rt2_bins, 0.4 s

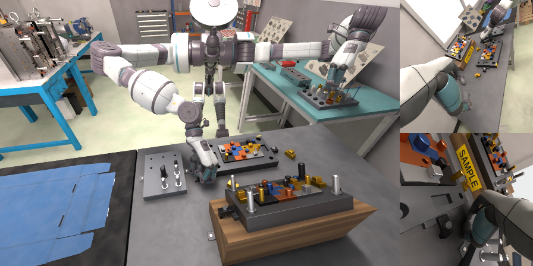R 868 -77 3, 31 -29 -91, 76 65 5, 0, tips 24 44 133, 27 72 134, 9 54 84. L 599 444 247, 0 0 -100, -82 57 0, 10, tips 24 -37 133, 26 -80 136, 8 -54 93. Base. Camera 1270 -65 573, -77 -1 -64, 0 100 -1

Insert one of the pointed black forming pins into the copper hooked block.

0 128 128 134 128 128 128 254 128 128 128 128 128 128 128 128 127 128 128 128 128 128 128 234 128 128 128 128 128 128 128 128 128 128 128 128
